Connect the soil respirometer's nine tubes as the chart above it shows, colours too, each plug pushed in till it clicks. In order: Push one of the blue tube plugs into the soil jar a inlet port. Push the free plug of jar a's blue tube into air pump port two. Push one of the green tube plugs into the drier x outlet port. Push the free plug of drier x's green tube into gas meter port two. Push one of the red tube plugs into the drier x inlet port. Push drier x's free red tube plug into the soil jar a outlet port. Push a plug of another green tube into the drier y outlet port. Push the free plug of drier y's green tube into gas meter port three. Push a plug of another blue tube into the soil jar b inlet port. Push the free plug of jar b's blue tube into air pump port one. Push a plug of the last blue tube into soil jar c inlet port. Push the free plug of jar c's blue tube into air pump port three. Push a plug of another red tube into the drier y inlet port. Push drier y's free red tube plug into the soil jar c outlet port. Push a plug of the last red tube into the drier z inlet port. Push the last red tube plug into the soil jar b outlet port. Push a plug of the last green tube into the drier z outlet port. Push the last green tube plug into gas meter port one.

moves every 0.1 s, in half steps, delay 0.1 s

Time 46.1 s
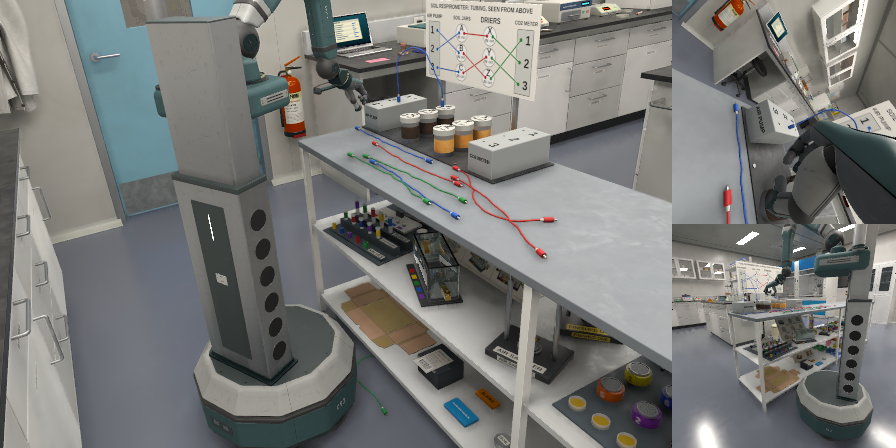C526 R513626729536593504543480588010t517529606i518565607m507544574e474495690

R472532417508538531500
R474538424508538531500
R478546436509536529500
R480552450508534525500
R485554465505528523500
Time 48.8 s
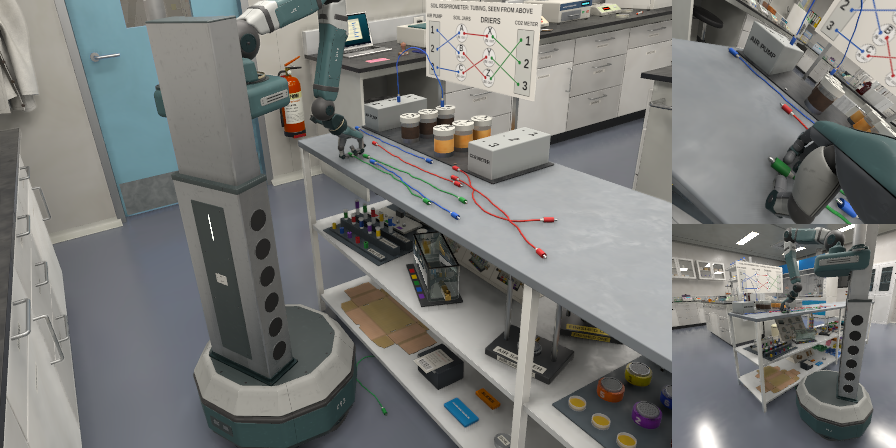C526 R500662704495600509586500551009t517530606i518564607m507544574e493523692

Ri500496500
Ri500496500
Rt500498500i500499500
R500502500500502500500t500499499m500500498
R500502500505508503500t500501499i500498499m500500497
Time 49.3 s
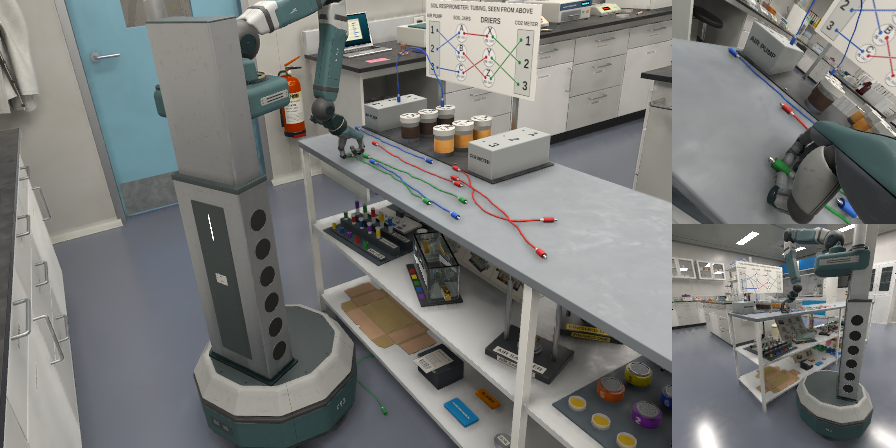C526 R500662705495600509586500551003t518533606i518559608m507544574e493523692

R499502498510516505500t500503499m500500497
R499502498515524508500m500500497
R499502498522530510500m500500497
R500502500526532509500t500501500m500500497
R499502498528532508500
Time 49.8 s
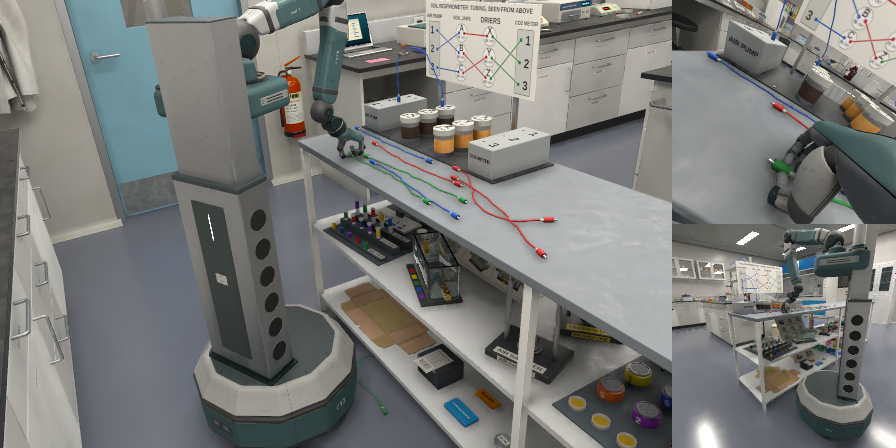C526 R500662705492597521593500535003t518534605i518559607m507544569e494526692

R499504498530532507500
R499504498531532505500
R499504498533530504500
R499504498534528502500
R500504500534524500500
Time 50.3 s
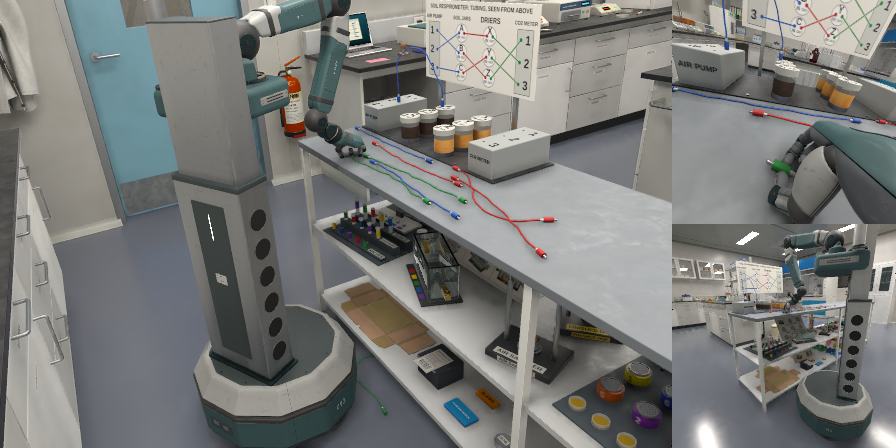C526 R500662706497587549600500507003t518534605i518559607m507544567e496534692

R500504500532522500500
R500504500527516500500
R500504500522512497500
hold
R500502500
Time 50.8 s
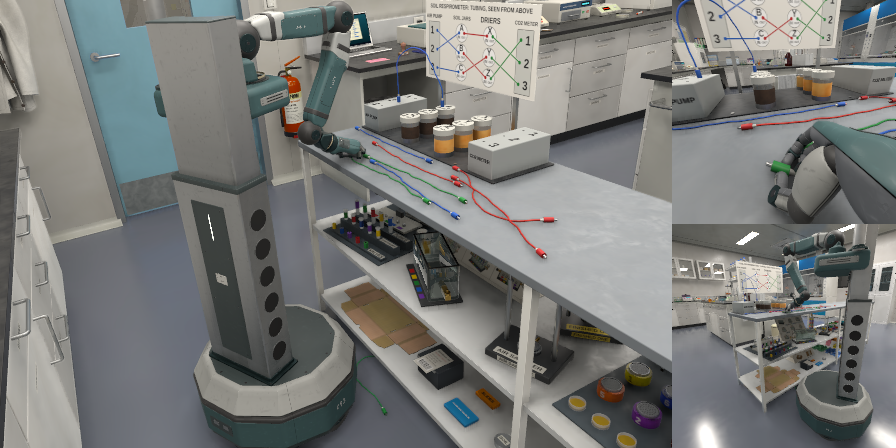C526 R500662706508572569599500489003t518534605i518559607m507544567e497546693

hold
hold
R500500500t501505498i501494498
R500496500t502510495i502490495
R500486500t502515492i503486492m500500498
R500474500m500500497
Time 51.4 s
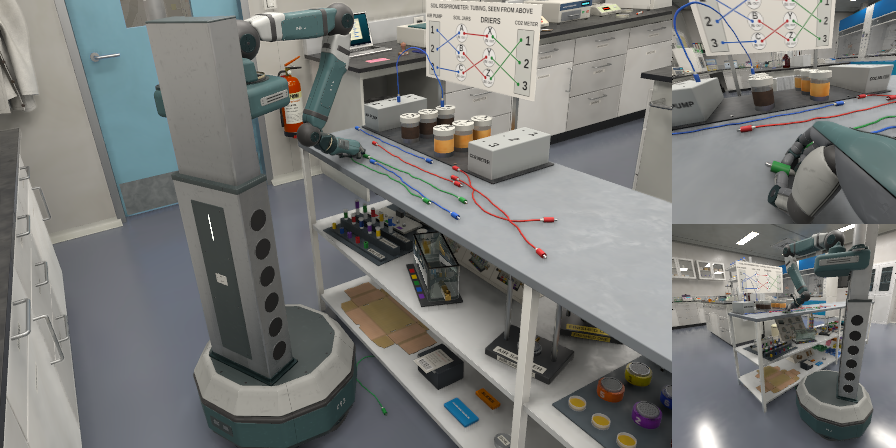C526 R500661706508571570599500488002t518534605i518558607m507544567e498546693

R504456501497498497500t502515492i503486492
R509440503491492490500t502515493m500501498
R514420506484486484500m500501498
R523406507479482479500
R538404507471480476500
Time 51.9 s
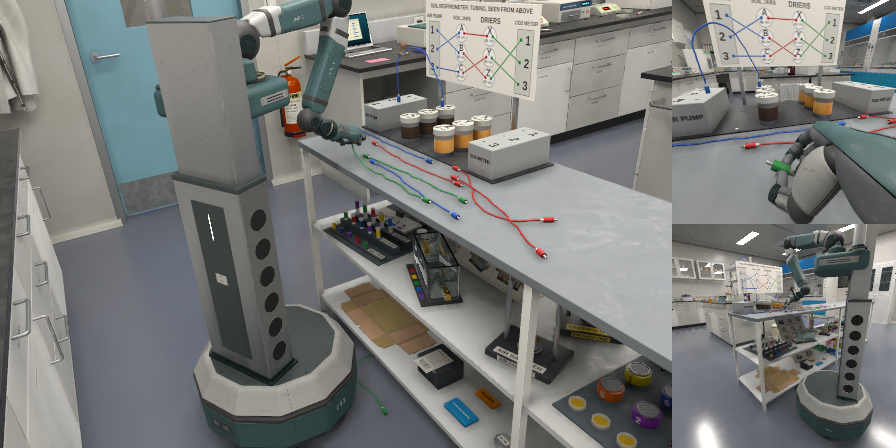C526 R502647707509575566600493494001t518535605i519558607m507545564e496531691

R554412506468478470500
R575430506465480469500
R592448505463482470500
R604466505463484470500
R612478502464484472500
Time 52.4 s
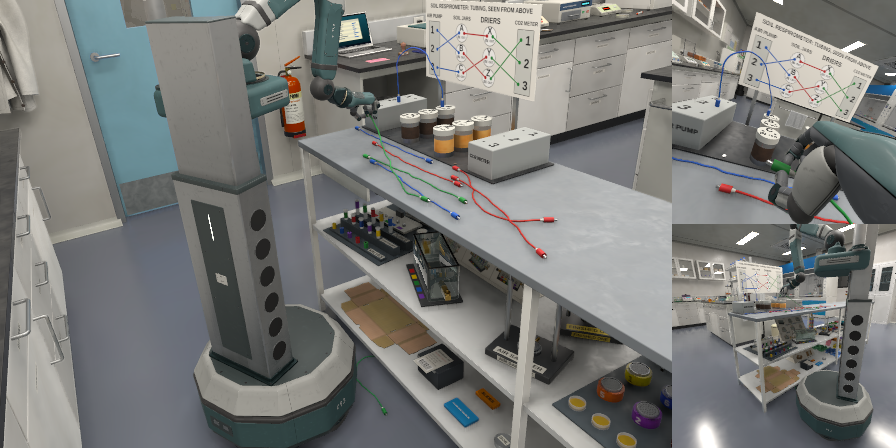C526 R520627708521588543593469519001t518535605i519558607m507545563e489503680

R618486501462484472500
R621490497460484473500
R619492498460484473500
R617492499462484474500
R611494499463484476500
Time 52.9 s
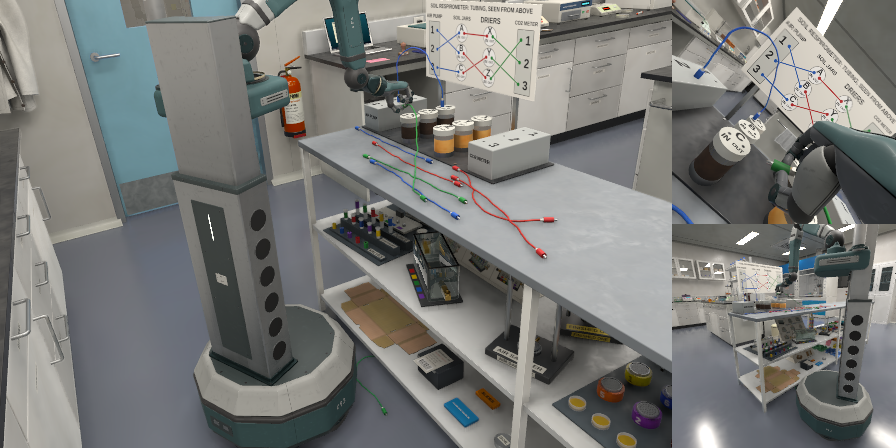C526 R552623707540590515578458546001t518535605i519558607m507545563e492501674

R604494498464486478500
R599494500466486477500
R594494500466486479500
R589496501467486481500
R584496501469488482500
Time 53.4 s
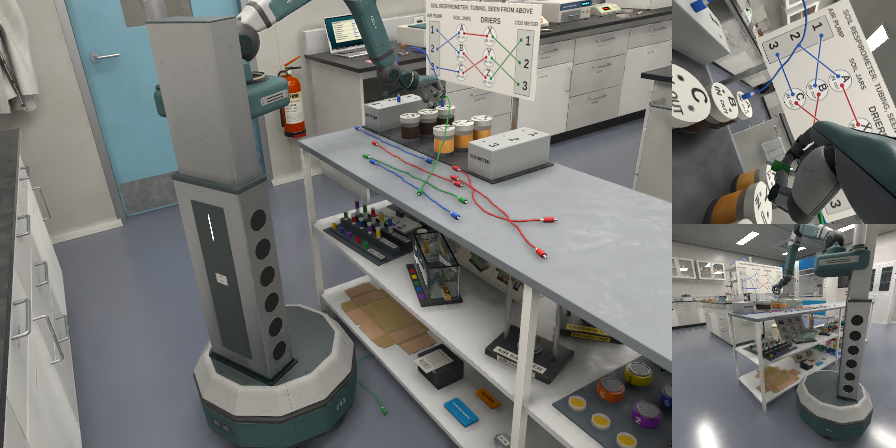C526 R581621707558581492562463570001t518535605i519558607m507545563e498509672

R580496500472488484500
R573498498472490484500
R566500498474490485500
R562502497474490485500
R557504495474490485500
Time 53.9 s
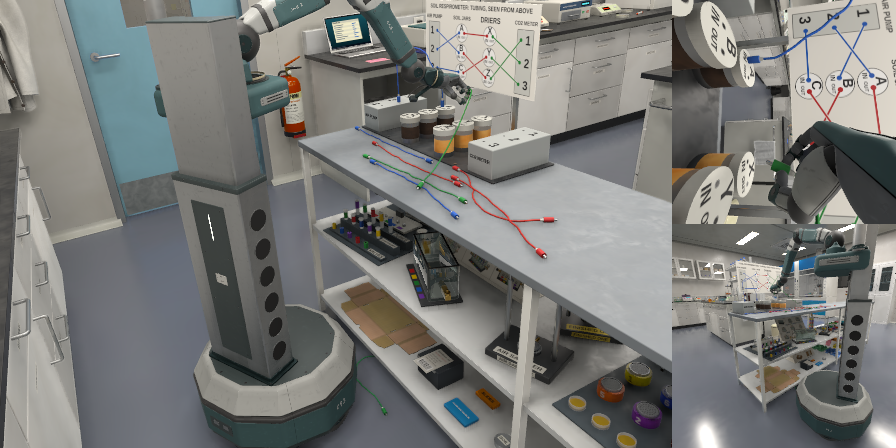C526 R603620706571568479549476584001t518535606i519558607m507545563e503519671

R549506491475492487500
R542512487476492489500
R533516485477492488500
R524522488482494491500
R514526491487496493500
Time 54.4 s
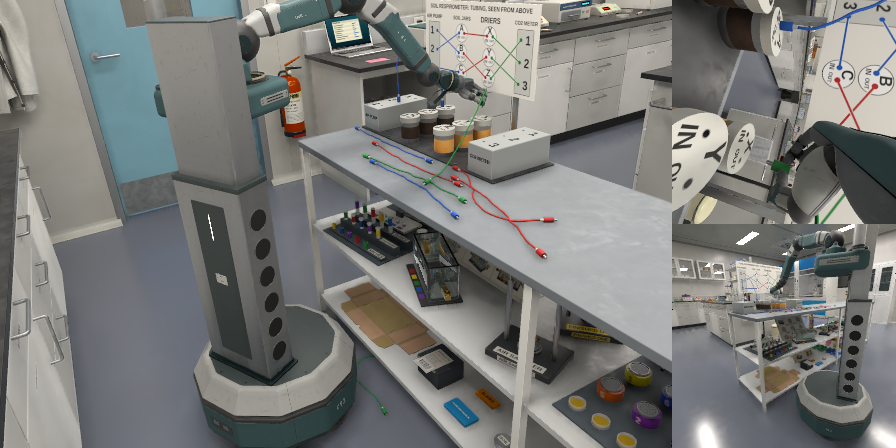C526 R616622703580553470540492591001t518535606i519558607m507545563e507530670

R507526496
R502522499
R500518500
R500514500
hold
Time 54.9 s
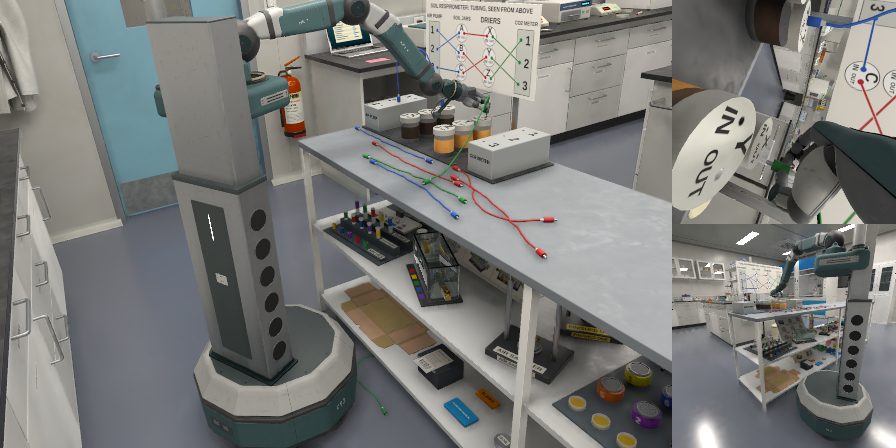C526 R619628702582548469538495592001t518535606i519558607m507545563e509537670

hold
hold
hold
hold
R496504501
R494510502
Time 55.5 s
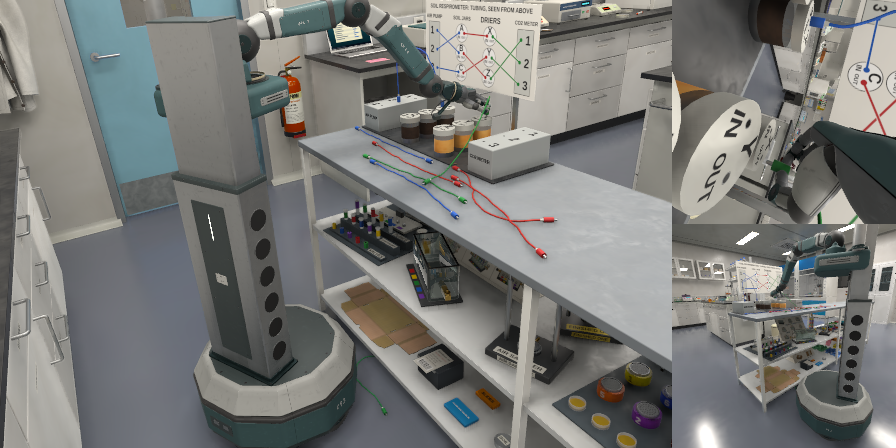C526 R619629702582548469538495592001t518535606i519558607m507545563e509538670

R497510503
R501508502
R500508500498500501500
R499510498
R498512501501500502500
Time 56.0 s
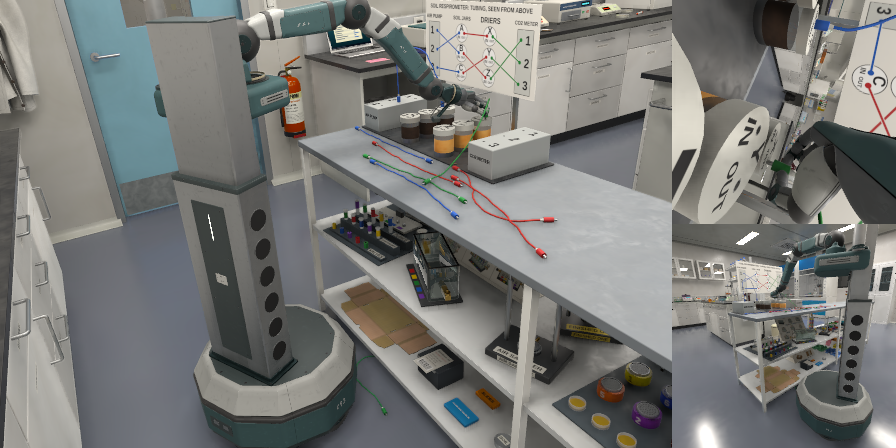C526 R618631702582548469537496593001t518536605i519558607m507545563e509539670

R498514501502502506500
R497514499502502506500
R495514497504502505500
R495518497504502505500
R495518497502502506500
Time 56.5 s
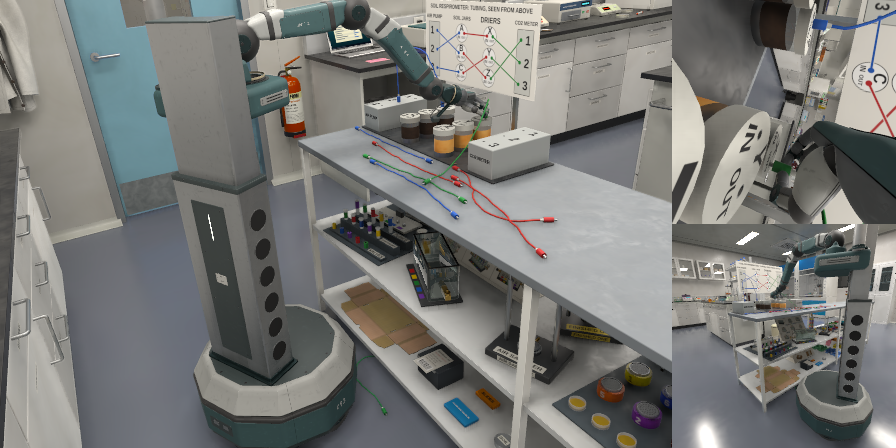C526 R618632702580552469539494592001t517536605i518558607m507545563e509540670

R494522495502502506500
R494526495503502503500
R496530495
R496532495
R494534494499500503500
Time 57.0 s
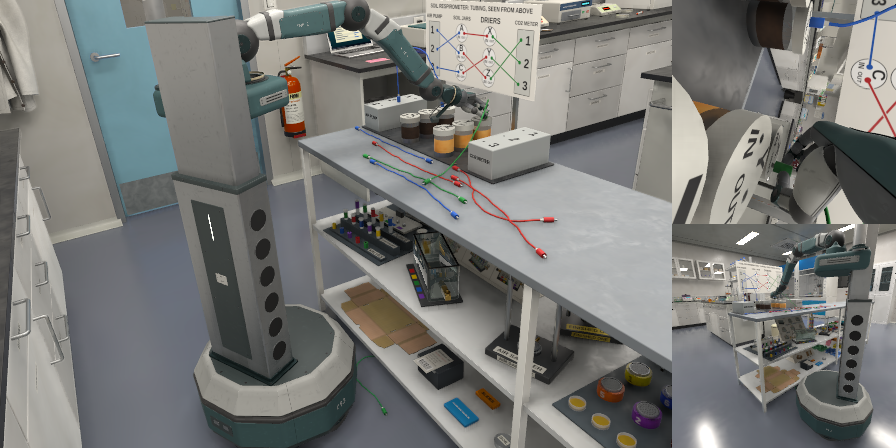C526 R617633702579554470541492591000t516536605i518558607m507545563e509540670

R496530493500500500500
hold
hold
R497520497495498504500
R497510499494498506500
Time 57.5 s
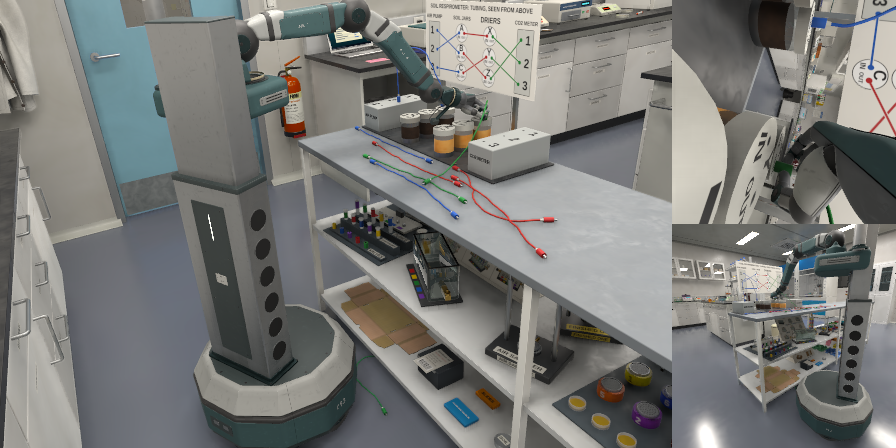C526 R617634702579553470541491591000t516537605i518559607m507545563e509542670

R500506500493498504500
R500502500t502510495i502488495
Rt500504498i501496498
Rt499499500i500501500
Rt499497500i500503500
Rt499496501i499504500
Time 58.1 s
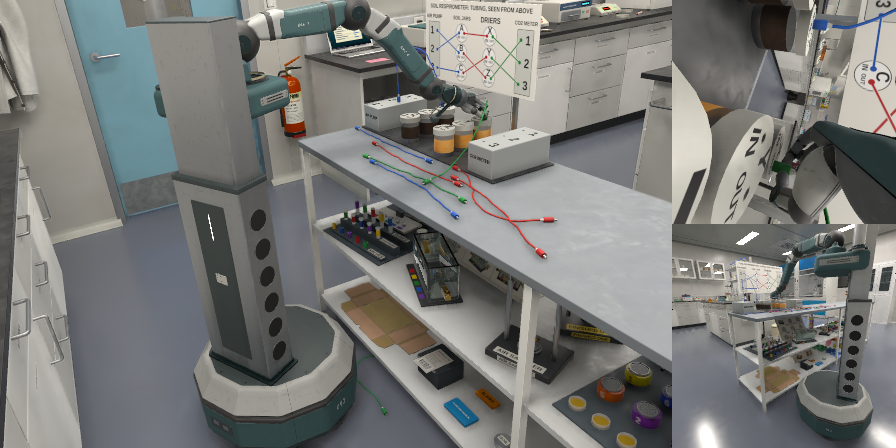C526 R617633702578554469540495592002t517535605i518559607m507545563e509540670

hold
Rt500498500
Ri500501500m500499505
R498498501t501499500m500498507
R487490506500498500500i500501500m500498508
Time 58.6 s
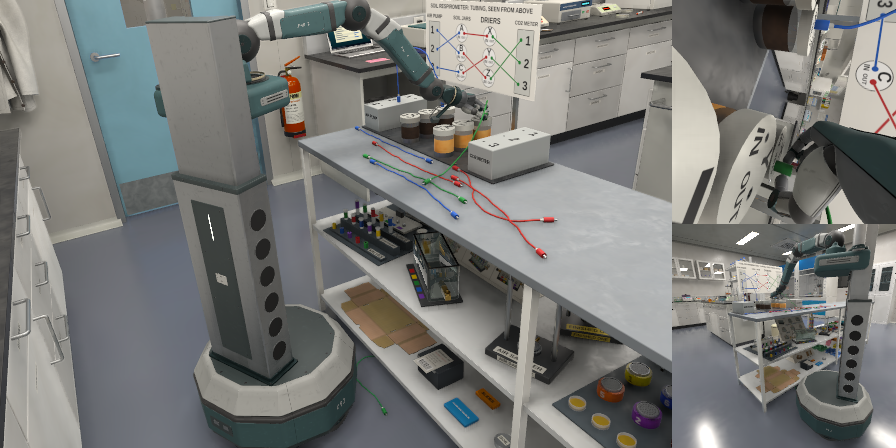C526 R617634702578554469540496592008t516531606i518563607m507545564e509540670

R471480509t502499501m499500506
R454472508501496502500m499501504
R438464503503498503500t501499500
R422460487515506508500m500500502
R411462470526514517500
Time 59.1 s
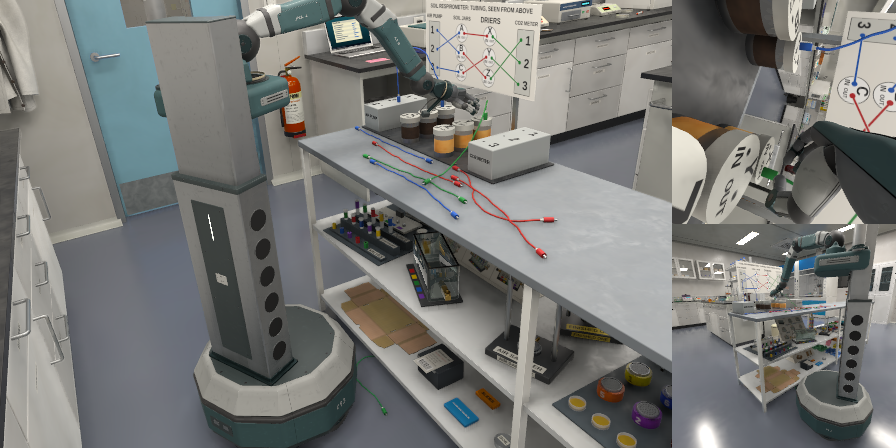C526 R608628704578555471538495592009t518530606i518565607m506544573e506528671

R416470453534522521500
R426480439536528522500
R438490431536532522500
R447496425536534520500
R452502421536534520500
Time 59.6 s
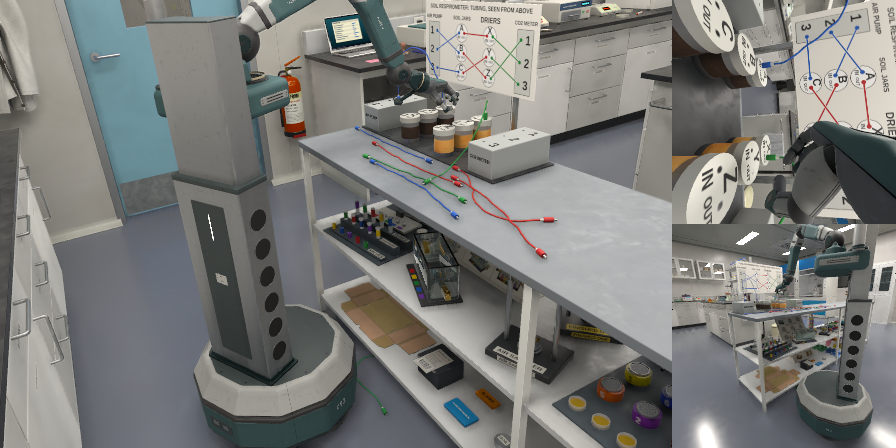C526 R586622691561575476558477578010t518529606i518565607m506543574e500508666

R456502420535536518500
R458504419535536516500
R460504420534536514500
R460504420533538513500
R460506420531538513500
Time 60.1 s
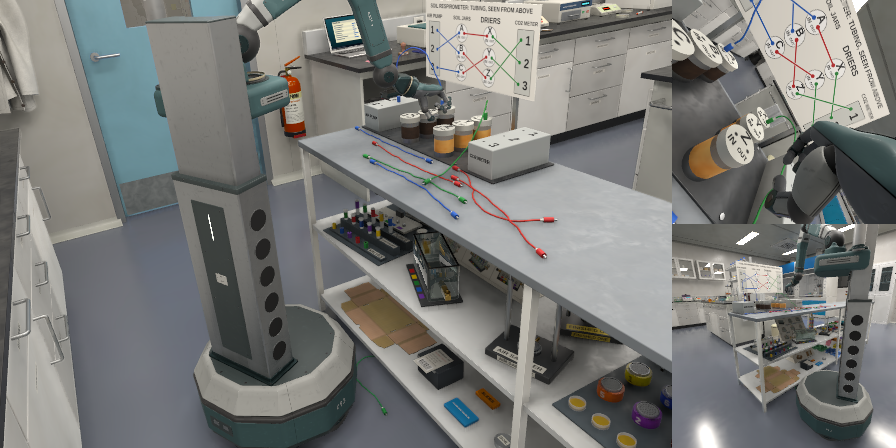C526 R573623671542590487583468544010t518529606i518565607m506543574e498501656

R461506422531538511500
R461506422533540511500
R461506424532540509500
R463510428532540507500
R466514431532540507500
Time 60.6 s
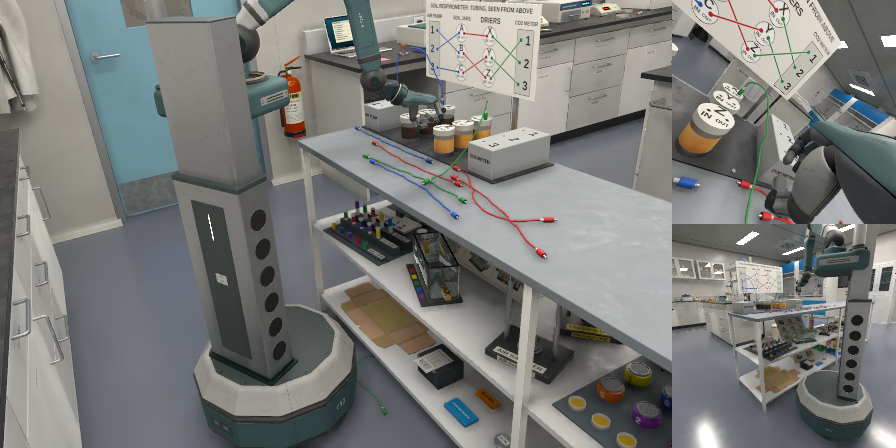C526 R562624653531595502595469505010t518529606i518565607m506543574e496497645

R469520434532540507500
R470528438532540507500
R474536443531540505500
R483546453530538503500
R488558462530536503500
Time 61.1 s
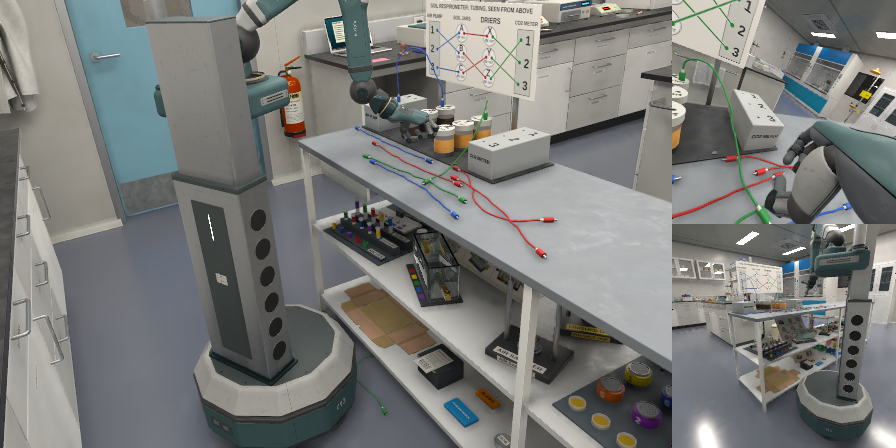C526 R553631636530593522589482458010t518529606i518565607m506543574e498501635

R493564473528532502500
R500562481523526501500
R502556487519520500500
R503548491513514502500
R505538496509508501500
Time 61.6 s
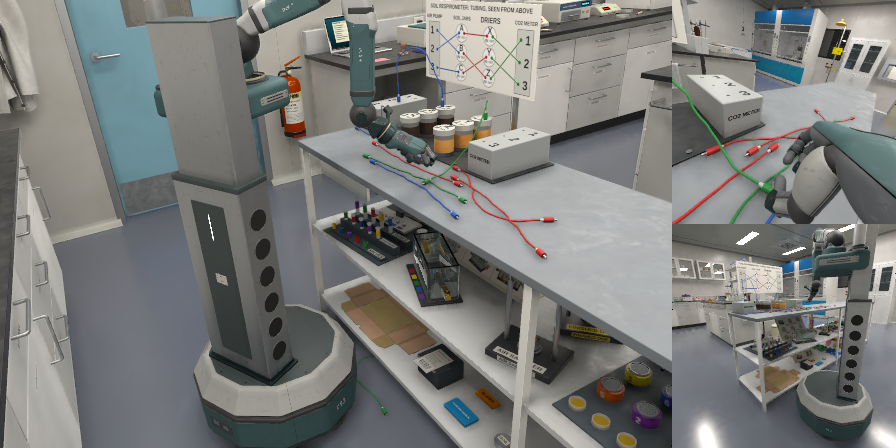C526 R552647630536586535574497433010t518529606i518565607m506543574e506516629

R507532502
R506524505
R505516503
R503508501
hold
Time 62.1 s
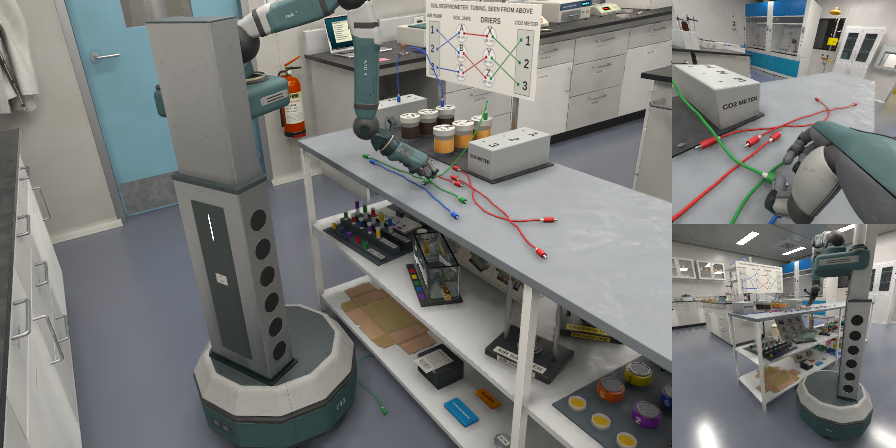C526 R554655630537585538571500430010t518529606i518565607m506543574e509523629

hold
hold
R506508505500498500500
R509516510
R509520510500498500500
R506522506
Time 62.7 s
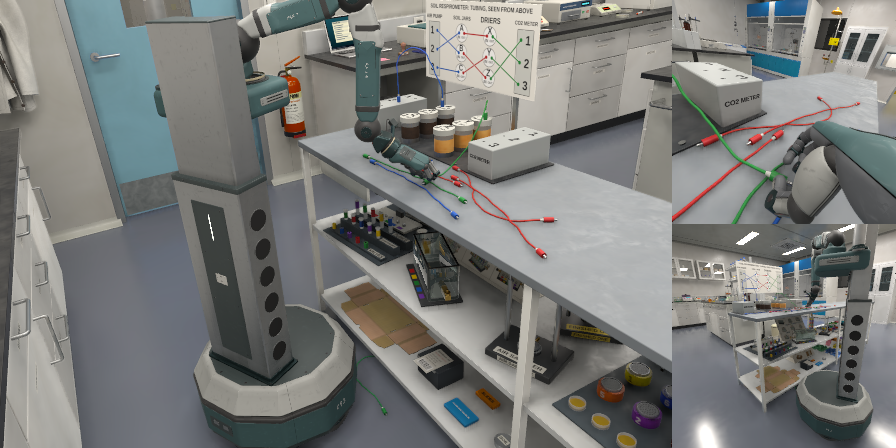C526 R555657631536585538572500431010t518529606i518565607m506543574e510525629

R503520503
R501518502
R500514500
R500510500t500505500i500496500
Ri500496501
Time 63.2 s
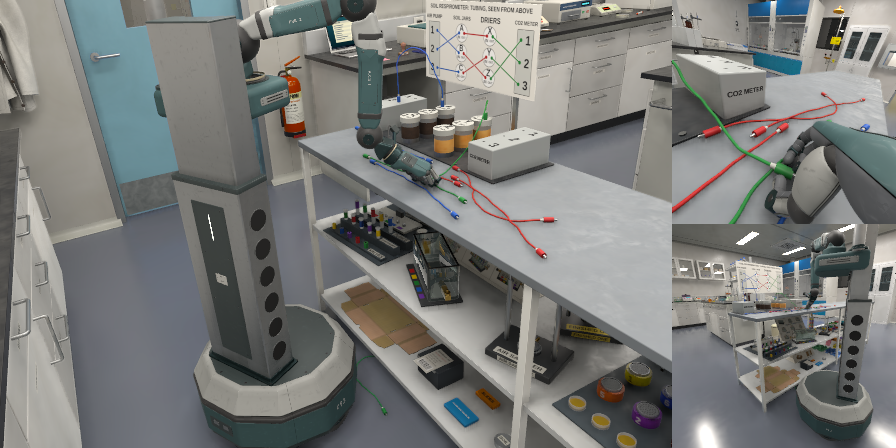C526 R556662632536585538573500431009t518529606i518564607m506543574e511530630

Ri500496501
Rt500498500i500499500
Rt500501499i500498499m500500499
Rt500503498i501495498m500500497
Rt500505498m500500497
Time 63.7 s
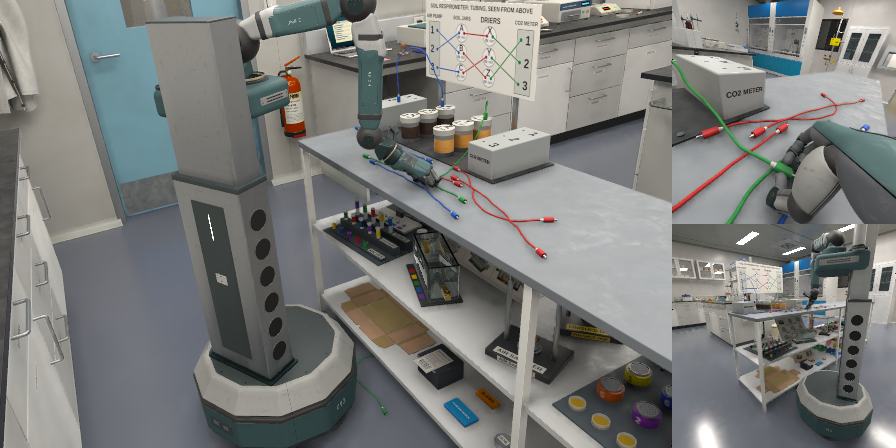C526 R556662632537585538573500431006t518532606i518562607m506543574e511531630

Rm500500497
Rt500503499i500496499m500500497
R499494503497496505500m500500497
R499486504492490509500t500503499i500495498m500500497
R502482512485482513500m500500497
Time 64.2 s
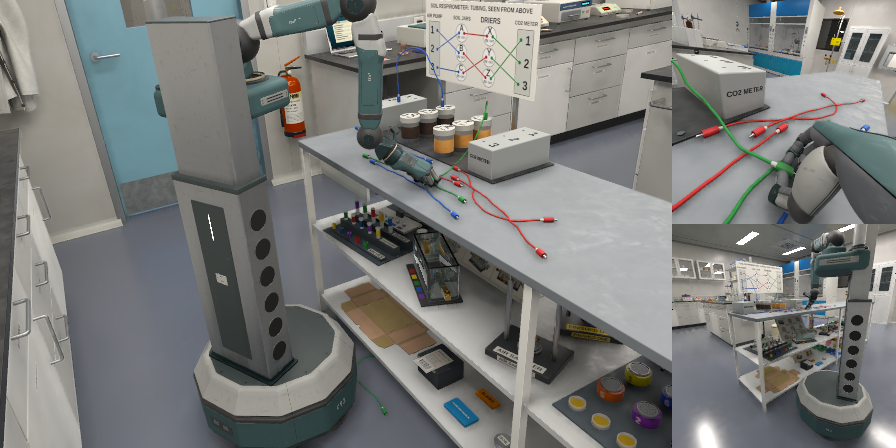C526 R556661632535586538573500432001t518535605i518560607m506543569e511530630

R506484519481474514500i501495498m500500497
R509490522478468515500t501504498m500500497
R509494520476466516500
R507496521475464514500m500501498
R506496519476464512500
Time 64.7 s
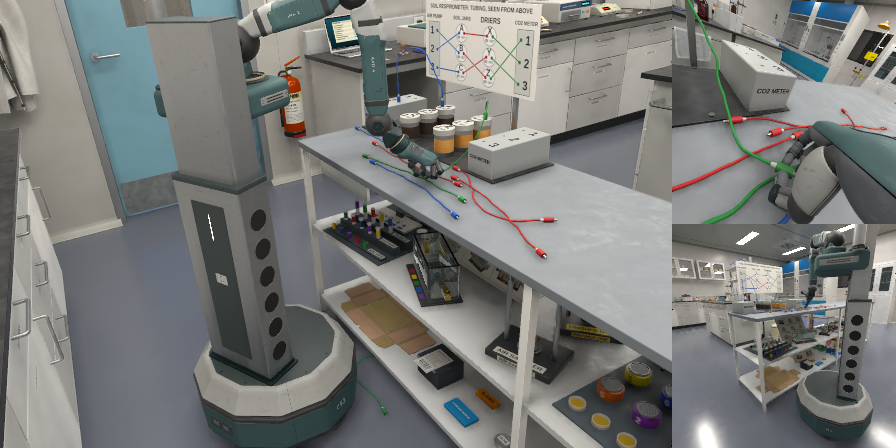C526 R556659636515595527588500452001t518535605i518559607m506543564e509522633

R507496517476464510500
R505498517475462508500
R505500517477462505500
R505500515476464503500
R505502515475462502500
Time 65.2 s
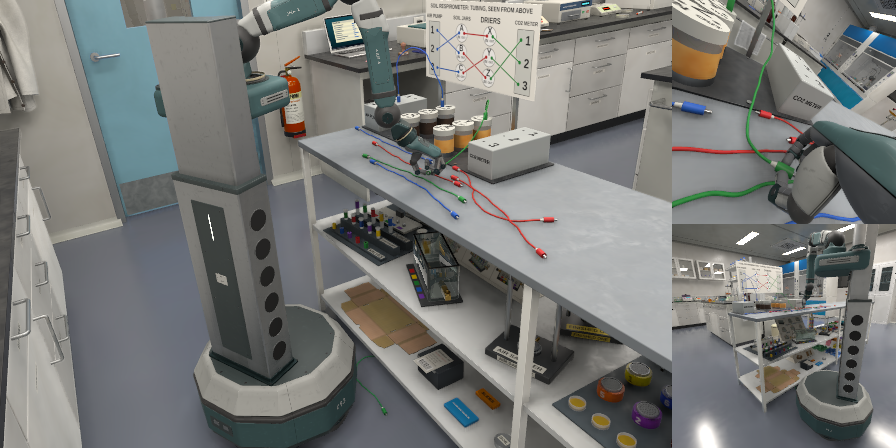C526 R557658640501600507599500485002t518535605i518559607m506544563e509520637

R504504513477462499500
R504506511476464497500
R502510508475464495500
R501512504475466495500
R501512502477468495500
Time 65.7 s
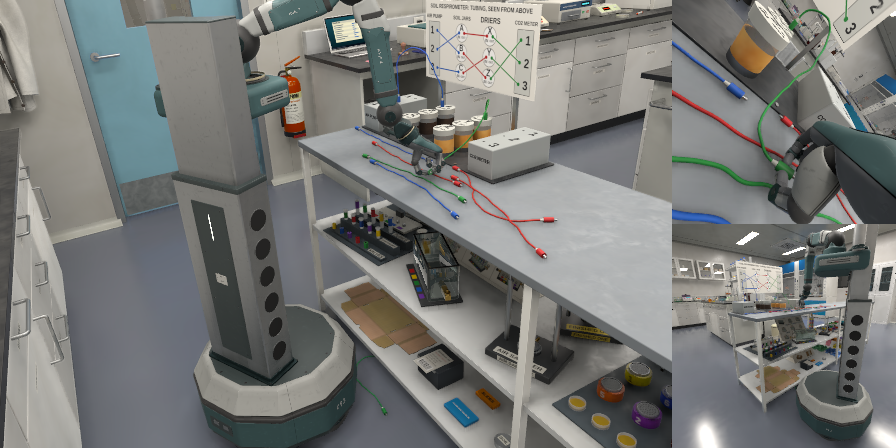C526 R559659642504599484598500520002t518535605i518559607m506544563e509521641

R501510502481474493500
R498508501486482494500
R498504501492490496500
Rt500504499m500501499
hold
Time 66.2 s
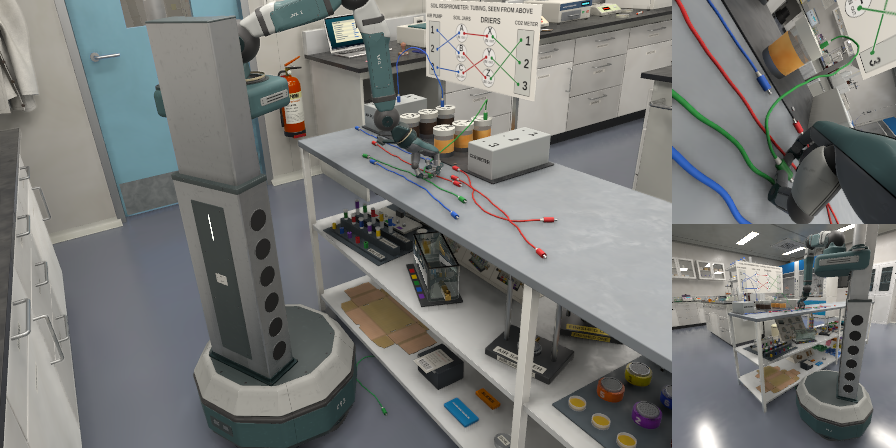C526 R559661642513594470592500540001t518535605i518559607m506544563e510524642

hold
R500502500496494499500i501496499
R500502500488486495500t500503499i500497499
R500502500482480491500m500500501
R500502500479476488500t500502500i500497499
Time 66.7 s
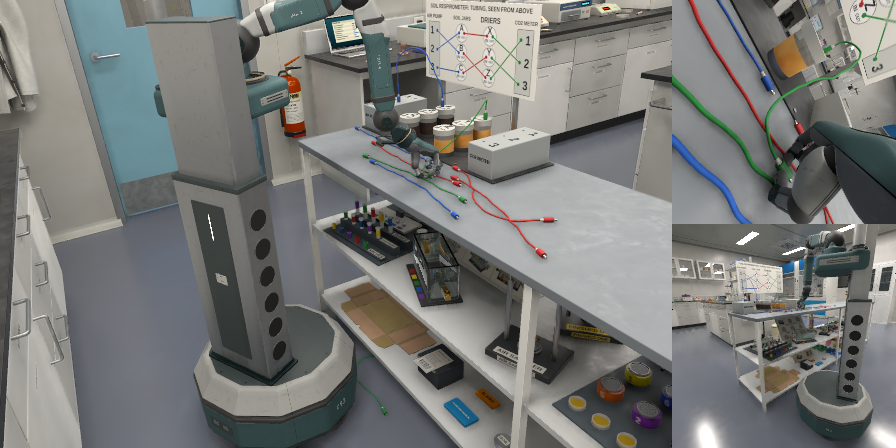C526 R559661641517593467589500545002t518535605i518559607m506545562e510524643

R500502500474472485500m500499502
R498502501473472481500
R498502501474474479500m500499502
R498502501474478479500i500498499
R498504501479482481500m500500502
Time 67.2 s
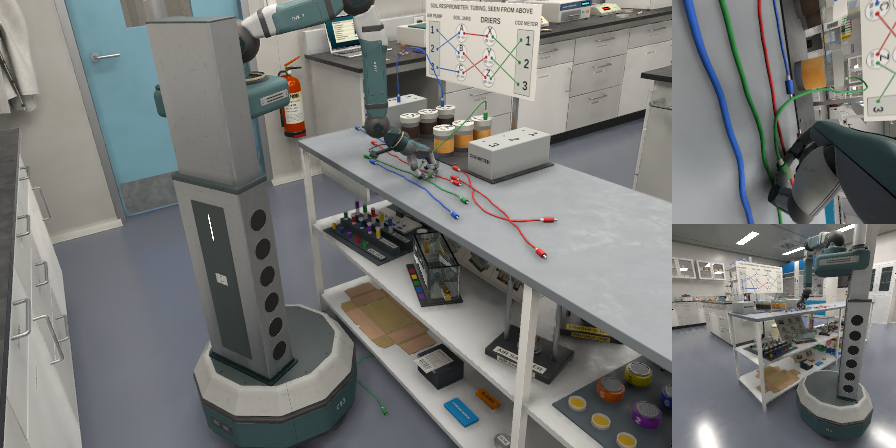C526 R560661641540579454576500565002t518535606i518559607m506544565e512529644

R500502500485488486500
R500502500491494492500
hold
hold
R500500500t501503499i501496499m500500501
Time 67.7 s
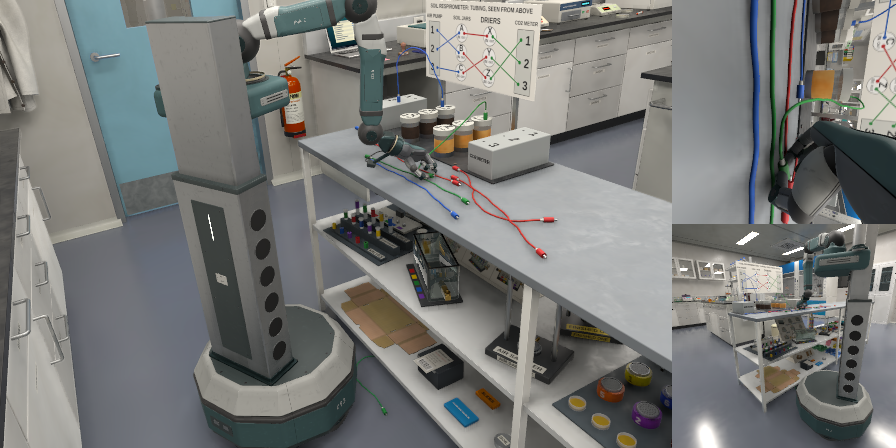C526 R560660641552569449569500572002t517535606i518560607m506544566e513533645

R500496500t501508496i502491496
R500486500t502514493i503487493m500500499
R500474500502502499500i502487492m500500498
R502454499508504498500i501487493m500500497
R504436499514510498500
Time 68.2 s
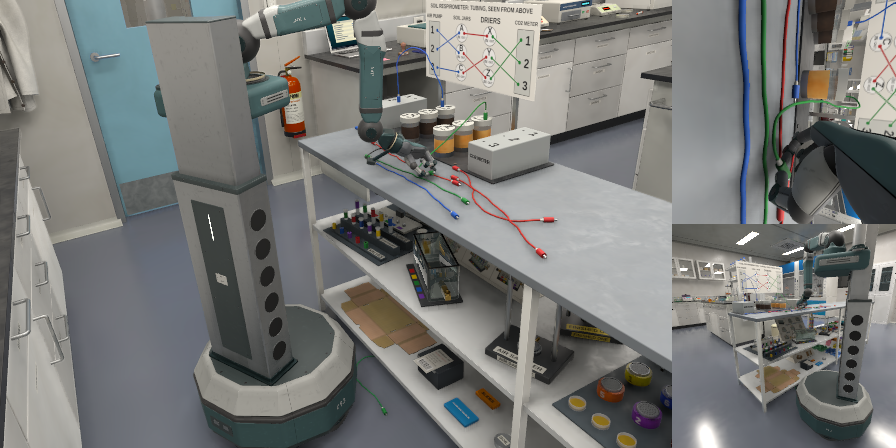C526 R560657641552569450570500572000t518536606i521559608m506544566e512530645

R503414497522516497500m500501498
R505394496530522497500
R506380498537526497500
R508374498541528496500t503514492i498486490
R511378496542528495500
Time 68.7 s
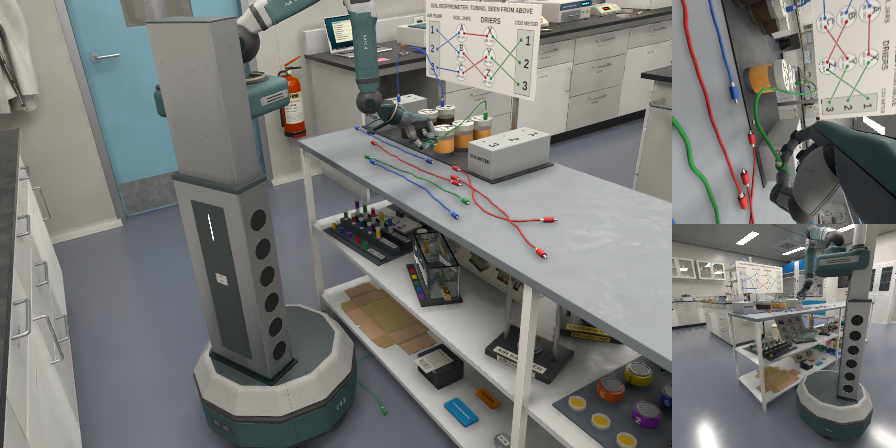C526 R561633641546578459580482557000t517537605i523558608m506545563e502507643

R518384498542528495500i499485490
R529400499544528494500
R540416502544526494500
R552434505544526494500
R563448505544526494500
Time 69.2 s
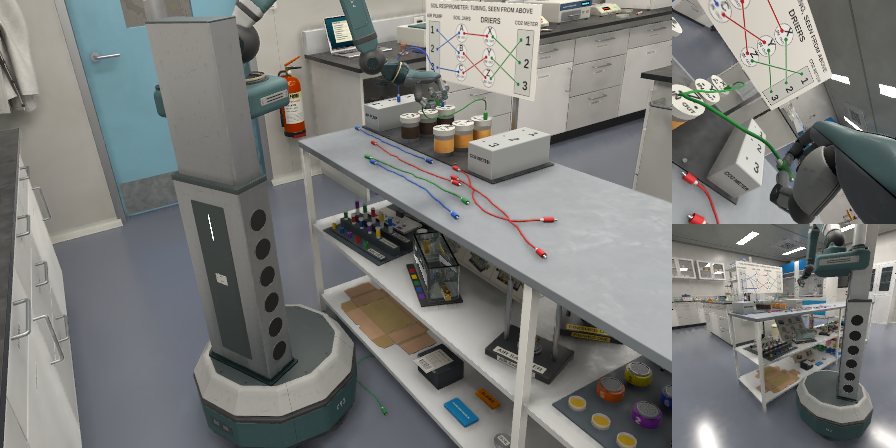C526 R567604642542589482590462523000t517536605i518558608m506545563e486486642

R573462506546524492500
R580474508546524492500
R587484508546522494500
R590492512546522494500
R588502512548522493500
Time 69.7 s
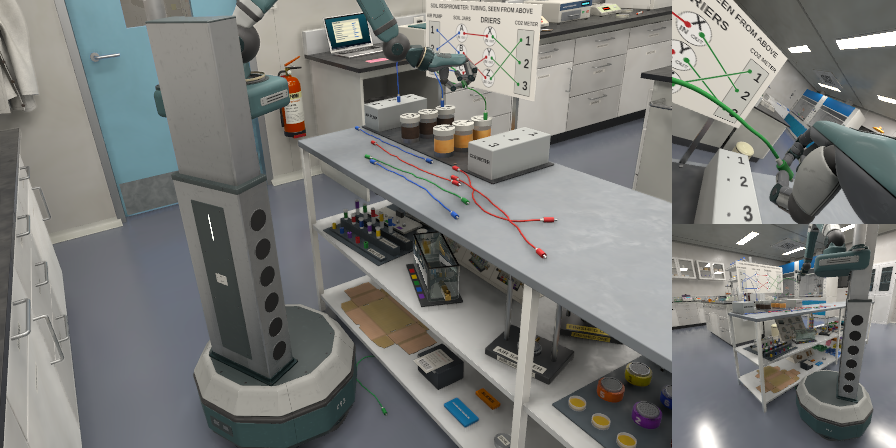C526 R588594646546588511588456483001t517536605i518558608m506545563e488488641

R585510511548520493500
R578520513548520491500
R569532514548520491500
R557548514548518493500
R542560514546516494500
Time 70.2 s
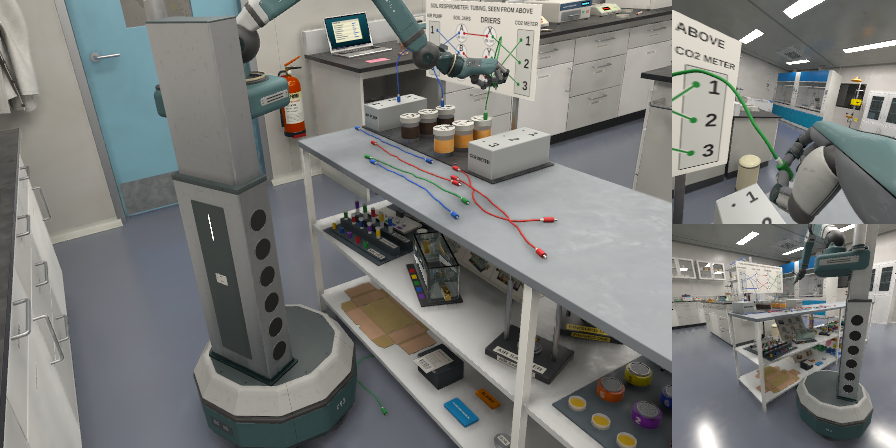C526 R610597651556573539579467449001t517536605i518558608m506545563e500503642

R528566514540514494500
R514568512534512495500
R507566510530510497500
R505560509526508496500
R504554507522506497500
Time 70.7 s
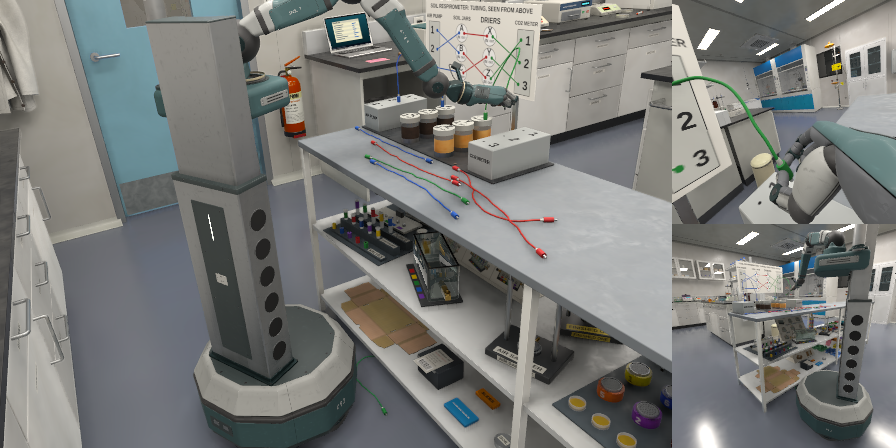C526 R618613655564554555571486430001t517536605i518558608m506545563e509522644

R504548505518506498500
R504542505514504498500
R501536504510502499500
R501530502
R500526500502500499500
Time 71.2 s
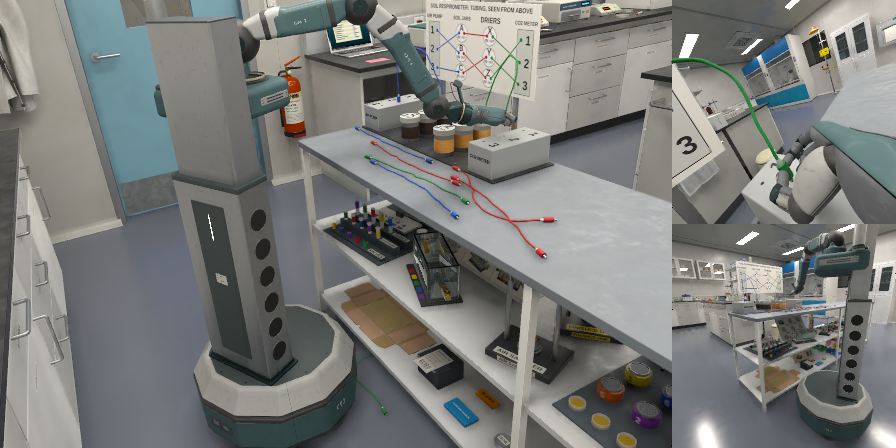C526 R619626657568543559567497426001t517536605i518558608m506545563e513534645

R499518498
R499514498
hold
hold
hold
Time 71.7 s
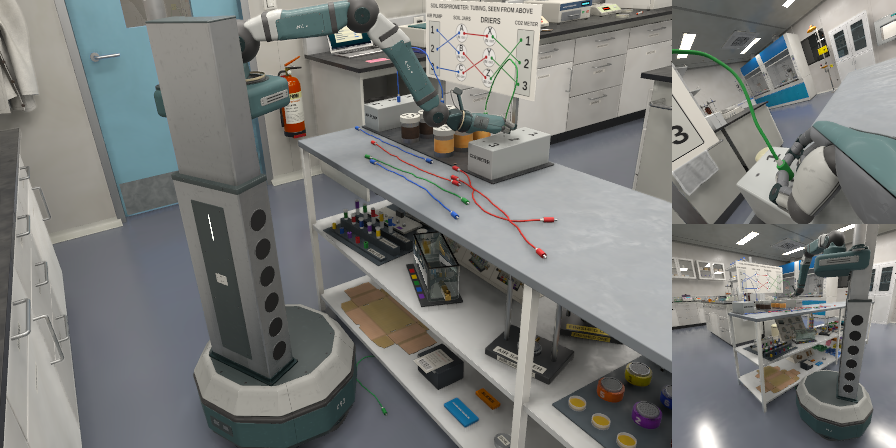C526 R619630657568543559567497426000t517536605i518558607m506545563e514539645

hold
R501506504499500504500
R502510508499498509500
R502512508
R501510504499500503500
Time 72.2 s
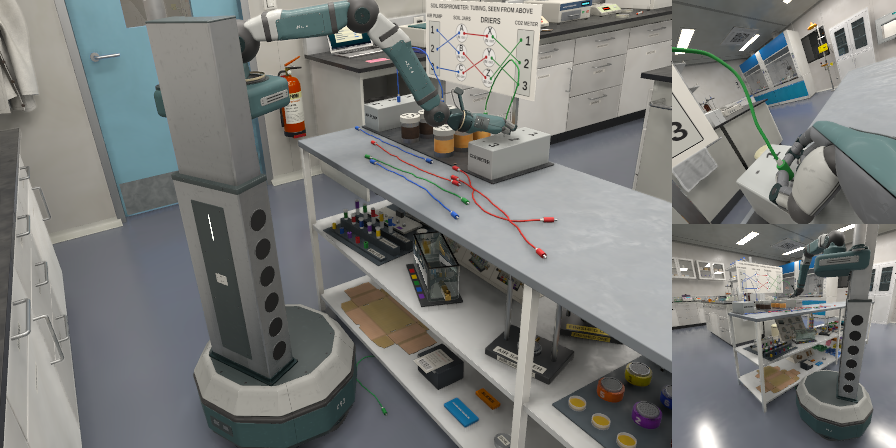C526 R620632658566545560567499426000t517536605i518558607m506545563e514539645

R500510500
R500508500499500503500
R497508499492498507500
R497510499485494513500
R495512497480492515500
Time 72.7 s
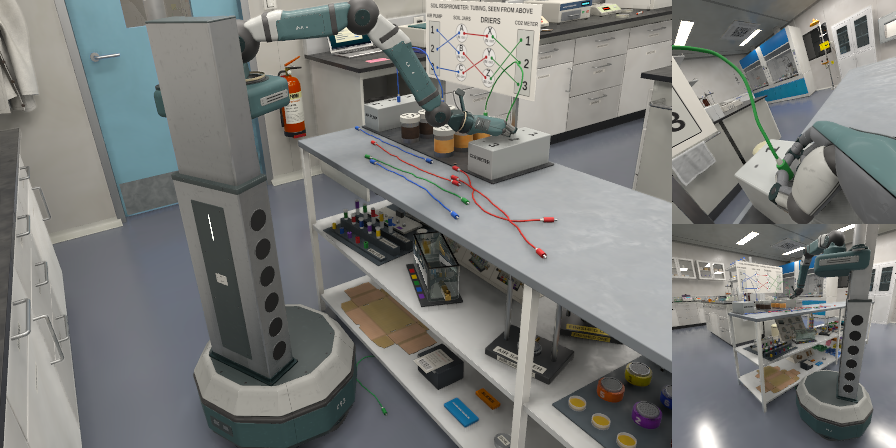C526 R620634658564549559568499427000t518536605i518558607m506545563e514540645

R492512496480490515500
R490514495480490515500
R489516493479490513500t500514493
R488520495483492505500
R489524497489494499500
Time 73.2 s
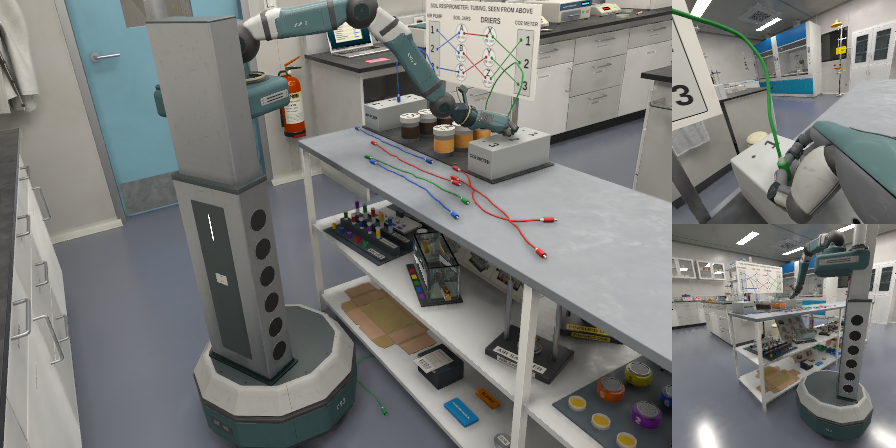C526 R619635657553566553575493434001t520536605i518559608m506545563e513536645

R490528501495496497500t499515492i503485491
R490526501495498497500
R490528501496498499500
R492530502497498499500
R492530501
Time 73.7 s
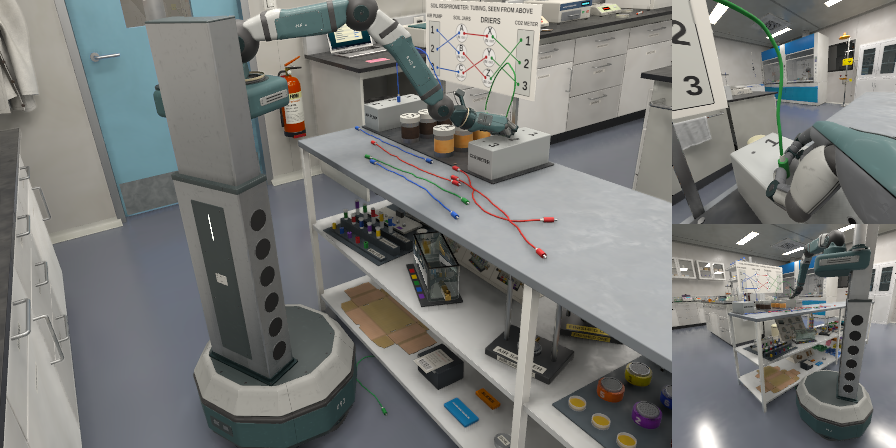C526 R618636657554567551577486437000t522537605i520559607m506545563e513538645

hold
R492528501499500504500
hold
R492528501502500506500
R494518500506504511500
